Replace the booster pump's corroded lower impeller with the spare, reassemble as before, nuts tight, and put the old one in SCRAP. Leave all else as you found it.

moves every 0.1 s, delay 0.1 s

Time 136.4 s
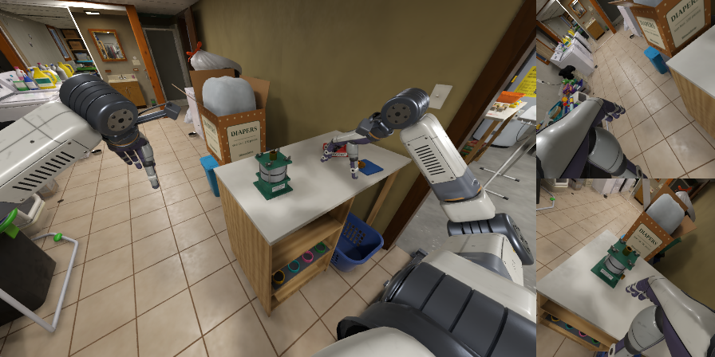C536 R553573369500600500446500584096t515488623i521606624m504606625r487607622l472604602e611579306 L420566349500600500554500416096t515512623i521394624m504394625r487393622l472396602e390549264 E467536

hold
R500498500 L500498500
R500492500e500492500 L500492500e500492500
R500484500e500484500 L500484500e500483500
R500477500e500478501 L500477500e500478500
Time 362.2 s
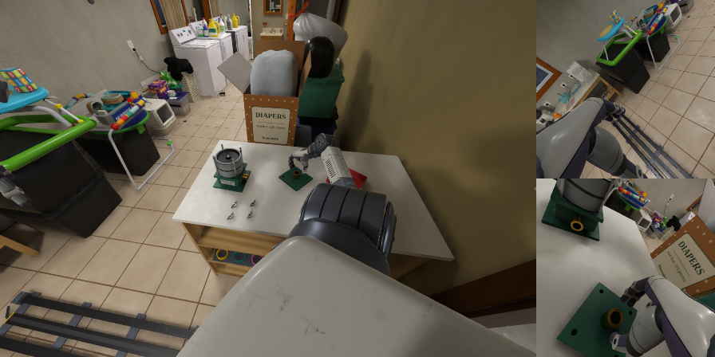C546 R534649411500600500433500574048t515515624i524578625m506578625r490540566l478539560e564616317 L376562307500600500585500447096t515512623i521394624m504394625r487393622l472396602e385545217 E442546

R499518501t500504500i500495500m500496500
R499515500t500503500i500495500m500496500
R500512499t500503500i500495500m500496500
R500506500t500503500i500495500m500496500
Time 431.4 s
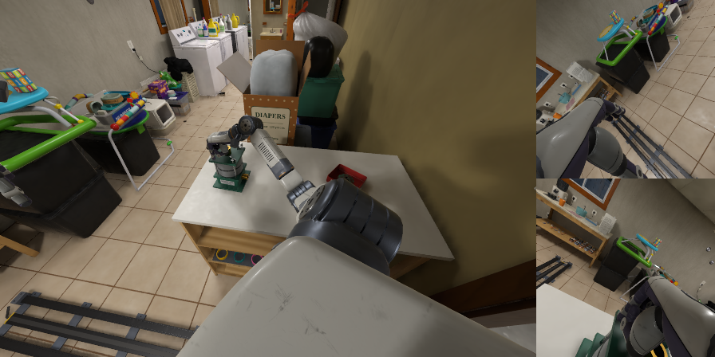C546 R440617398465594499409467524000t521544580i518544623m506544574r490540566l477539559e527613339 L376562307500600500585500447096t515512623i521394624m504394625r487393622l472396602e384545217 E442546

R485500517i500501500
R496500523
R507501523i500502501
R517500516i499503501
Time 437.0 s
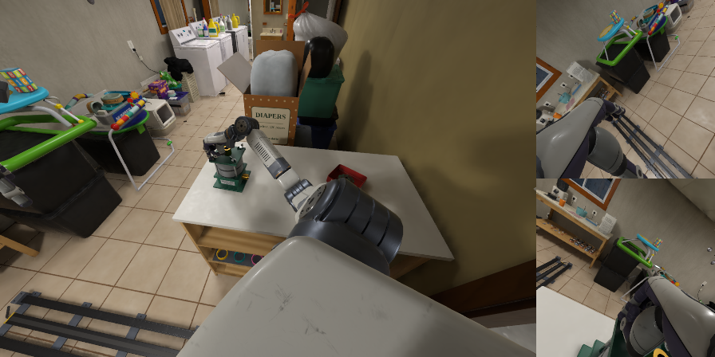C546 R437618398465594499409467523000t521544580i517547624m506544574r490540566l477539559e526613340 L376562307500600500585500447096t515512623i521394624m504394625r487393622l472396602e384545218 E442546

R496500505
R497500506i499505502
R498500507
R498500507i499502501
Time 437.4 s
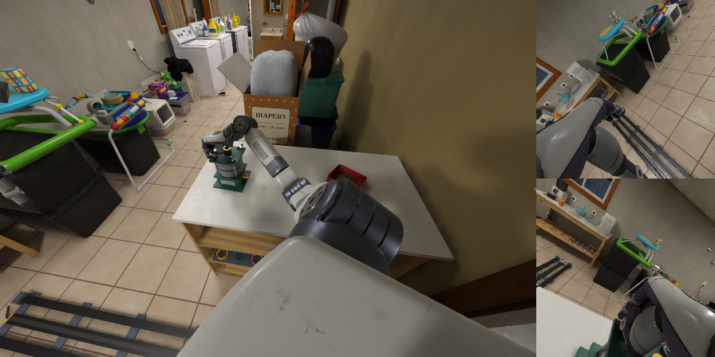C546 R436618400465594498409467523000t521544580i517549625m506544574r490540566l477539559e524612341 L376562307500600500585500447096t515512623i521394624m504394625r487393622l472396602e384545218 E442546

R499500507i499502501
R500500507i499504501
R501500508
R502500509
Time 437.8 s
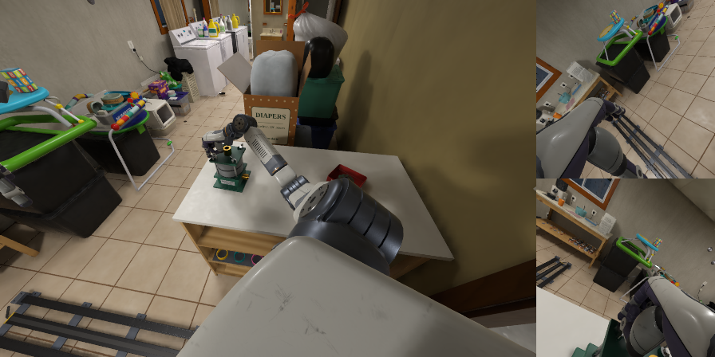C546 R435618402465594498409467523000t521544580i517547624m506544574r490540566l477539559e523611342 L376562307500600500585500447096t515512623i521394624m504394625r487393622l472396602e385545218 E442546

R499500500
hold
Ri499505502
Ri500501500
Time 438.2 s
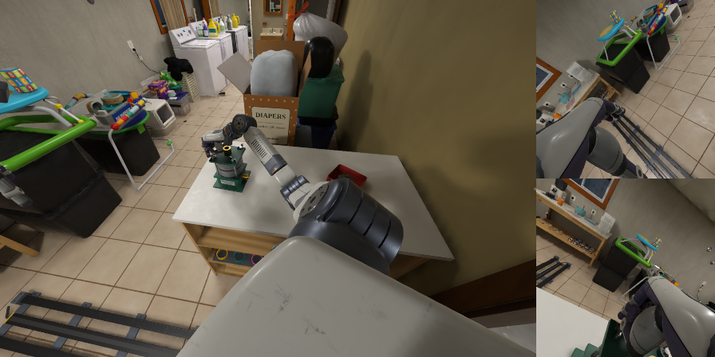C546 R435618402465594499409467524000t521544580i517549625m506544574r490540566l477539559e522611342 L376562307500600500585500447096t515512623i521394624m504394625r487393622l472396602e384545217 E442546

hold
Ri501496499
R501500501
R502500503500500499500i500499500
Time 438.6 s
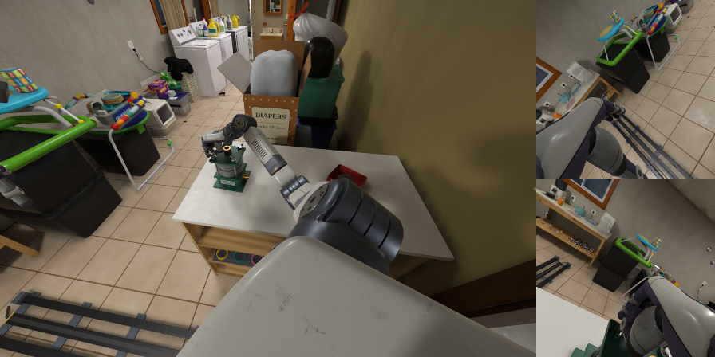C546 R435618402465594499409467523000t521544580i517548625m506544574r490540566l477539559e523611342 L376562307500600500585500447096t515512623i521394624m504394625r487393622l472396602e385545218 E442546

R502500504
hold
hold
R502500503
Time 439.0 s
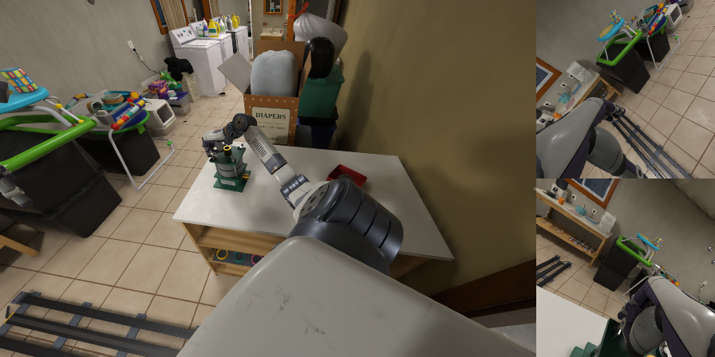C546 R435618403466594499408467523000t521544580i517548625m506544574r490540566l477539559e523610343 L376562307500600500585500447096t515512623i521394624m504394625r487393622l472396602e385545218 E442546

hold
hold
R502500504i500499500
R503500506
R503500507
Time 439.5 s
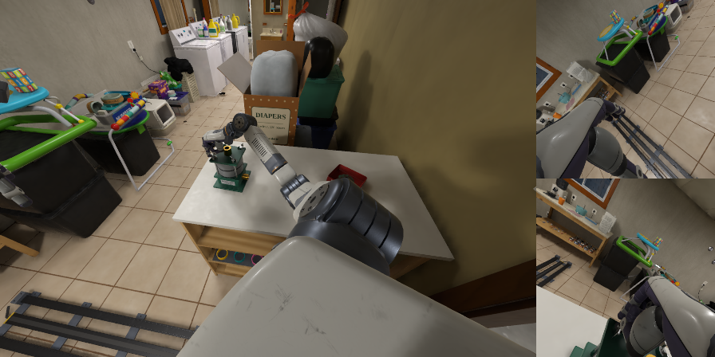C546 R436618403466594498408467523000t521544580i517548625m506544574r490540566l477539559e523610343 L376562307500600500585500447096t515512623i521394624m504394625r487393622l472396602e385545218 E442546

hold
R503500506i499499499
Ri499498499
Ri500497499
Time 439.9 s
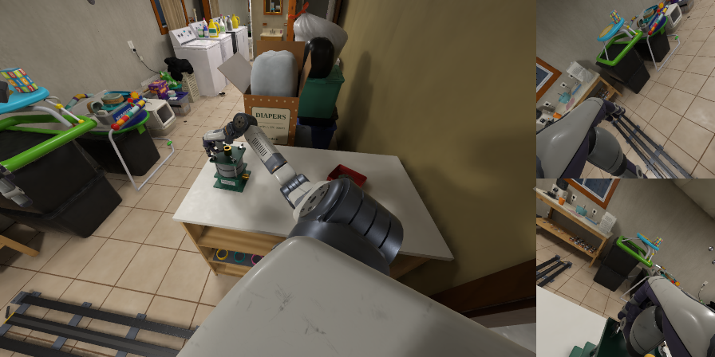C546 R436618404466594498408468523000t521544580i517548624m506544574r490540566l477539559e523610343 L376562307500600500585500447096t515512623i521394624m504394625r487393622l472396602e385545218 E442546

hold
R502498503
R500495499i500498499
R499489496
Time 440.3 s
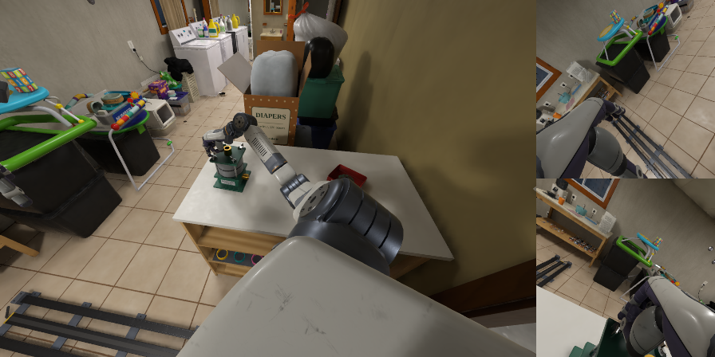C546 R436618403466594498408468523000t521544580i517548624m506544574r490540566l477539559e523610343 L376562307500600500585500447096t515512623i521394624m504394625r487393622l472396602e385545218 E442546

R500480497i500498499
R500480498i500498500
R500489499i500500501
R499497500i500502501
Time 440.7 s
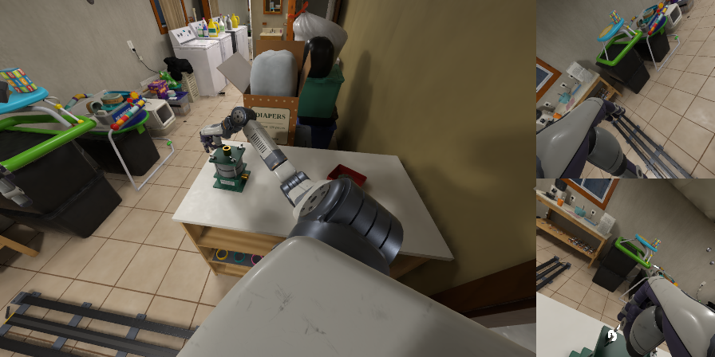C546 R435611402466594499408467523000t521544580i518546624m506544574r490540566l477539559e522608344 L376562307500600500585500447096t515512623i521394624m504394625r487393622l472396602e384545218 E442546

hold
hold
hold
hold
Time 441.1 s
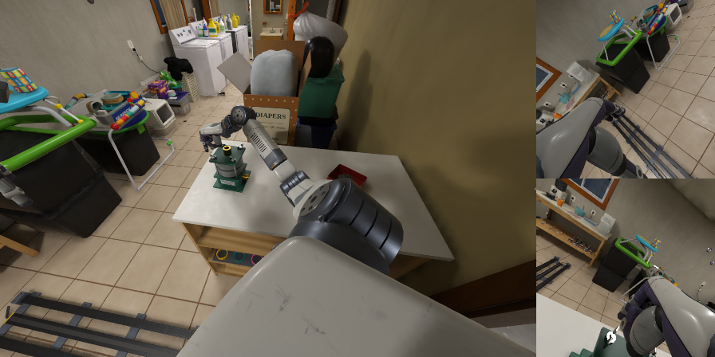C546 R435611402466594499408467523000t521544580i518548625m506544574r490540566l477539559e522608344 L376562307500600500585500447096t515512623i521394624m504394625r487393622l472396602e385545217 E442546

R500500499
hold
hold
hold
R512500504
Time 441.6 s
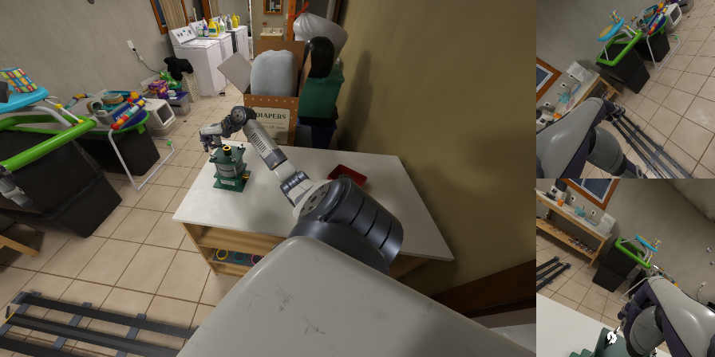C546 R435611402466594499408467523000t521544580i518548625m506544574r490540566l477539559e522608344 L376562307500600500585500447096t515512623i521394624m504394625r487393622l472396602e385545217 E442546

R525500509
R534499512
R537500513
R538500514
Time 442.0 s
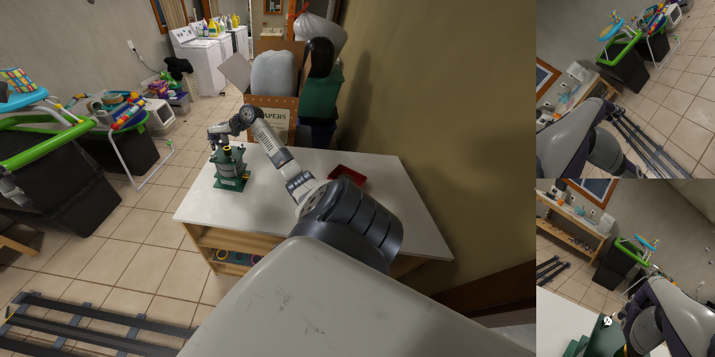C546 R444610405466594499408467524000t521544580i518548625m506544574r490540566l477539559e528608344 L376562307500600500585500447096t515512623i521394624m504394625r487393622l472396602e385545217 E442546

R538500514
R537500514
R534501513
R527505510
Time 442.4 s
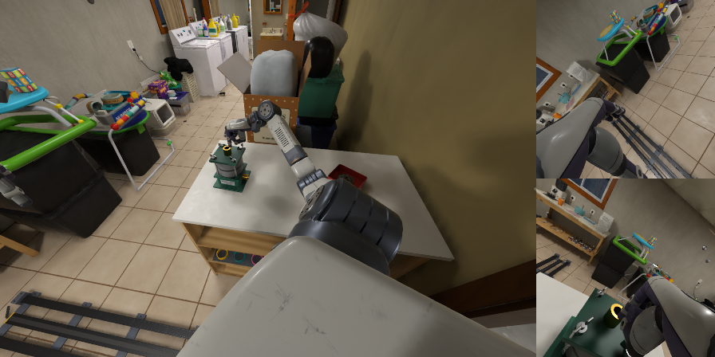C546 R460610411466594499409467524000t521544580i518548625m506544574r490540566l477539559e536606345 L376562307500600500585500447096t515512623i521394624m504394625r487393622l472396602e385545217 E442546

R518509507
R509514503
R501516501
R490512501
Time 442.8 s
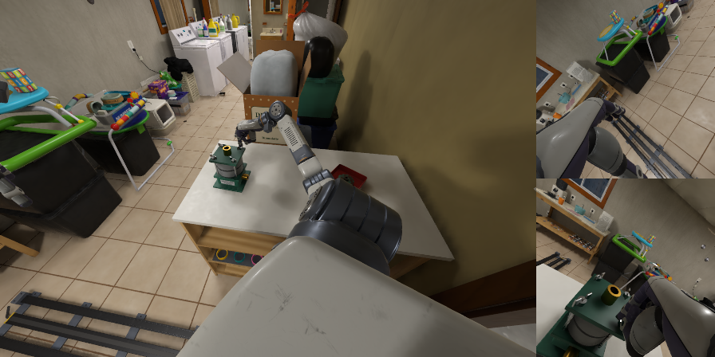C546 R469614414466594499409467523000t521544580i518548625m506544574r490540566l477539559e540606344 L376562307500600500585500447096t515512623i521394624m504394625r487393622l472396602e384545217 E442546

R482504503
R483501510
R489500518i499504501
R499500523
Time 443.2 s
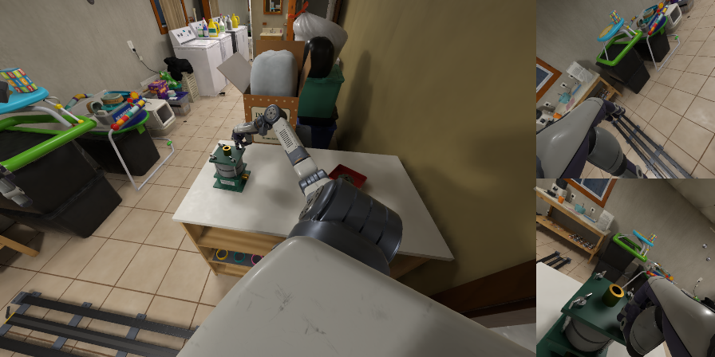C546 R463617416466594498408467523000t521544580i518544623m506544574r490540566l477539559e536606345 L376562307500600500585500447096t515512623i521394624m504394625r487393622l472396602e384545218 E442546

R510500521
R519500513
R523500503i499504501
R521500491
